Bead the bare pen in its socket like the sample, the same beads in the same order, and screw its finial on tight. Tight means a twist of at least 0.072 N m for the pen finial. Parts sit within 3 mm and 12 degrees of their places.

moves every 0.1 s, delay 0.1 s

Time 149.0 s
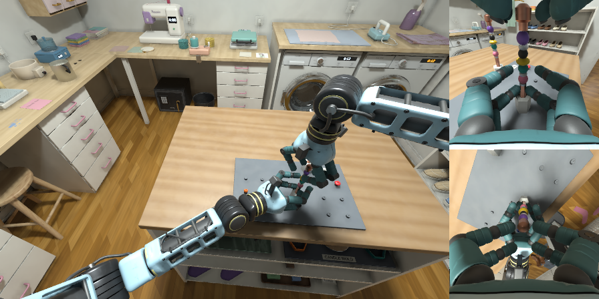C546 R550601326500600500568500427021t519481609i519519609m481519609r481482609e607542276 L553619329590511542542500409032t519524631i519476631m481487629r481509628e437616266

R509499493500427500500e507502493
R510499495500427500500e507503493
R511500498500428500500e506504494
R511500500500428500500e505504495
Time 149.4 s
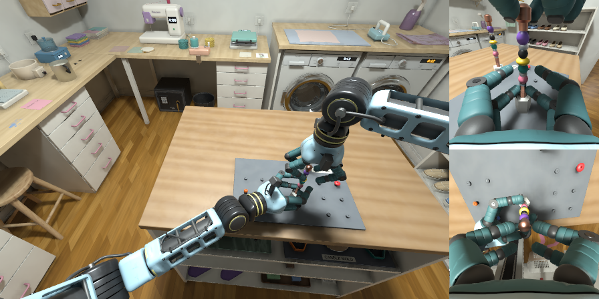C546 R553601324500600500600500501021t519481609i519519609m481519609r481482609e610543273 L553619329590511542542500409032t519524631i519476631m481487629r481509628e437616266

R510499502500427500500e503504497
R509499504500427500500e501502499
R508499506500427500500
R506500508500427500500
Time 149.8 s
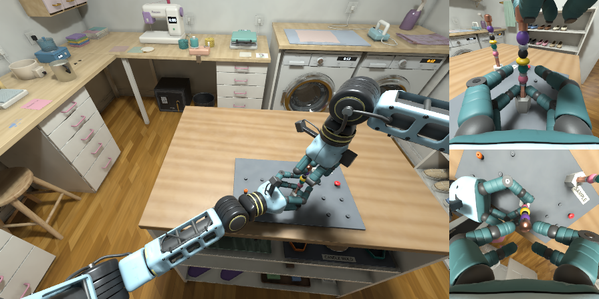C546 R556601326500600500567500574021t519481609i519519609m481519609r481482609e611544272 L553619329590511542542500409032t519524631i519476631m481487629r481509628e437616266

R504500509500427500500
R502499510500428500500
R500499510500435500500
R498499508500443500500e494500507
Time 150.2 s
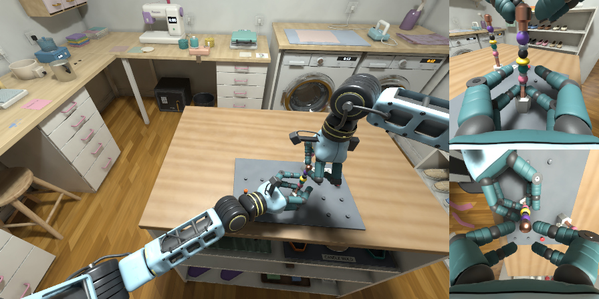C546 R558601329500600499492501600021t519481609i519519609m481519609r481482609e610546273 L553619329590511542542500409032t519524631i519476631m481487629r481509628e437616266

R497499506501456500500e495497505
R497499504501467500500e496498504
R498499501501480500500
hold
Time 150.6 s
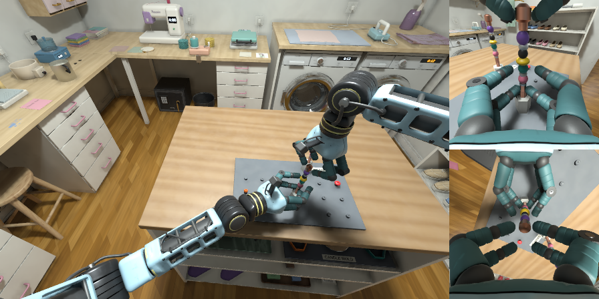C546 R557601331500600500453500588021t519481609i519519609m481519609r481482609e609545274 L553619329590511542542500409032t519524631i519476631m481487629r481509628e437616266

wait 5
R499500499
hold
hold
R499500500
hold
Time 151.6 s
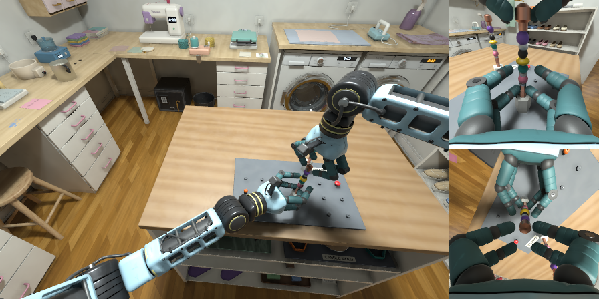C546 R557601331500600500449500586021t519481609i519519609m481519609r481482609e609545275 L553619329590511542542500409032t519524631i519476631m481487629r481509628e437616266

hold
hold
hold
Rt500505500i500495500m500495500r500505500
hold
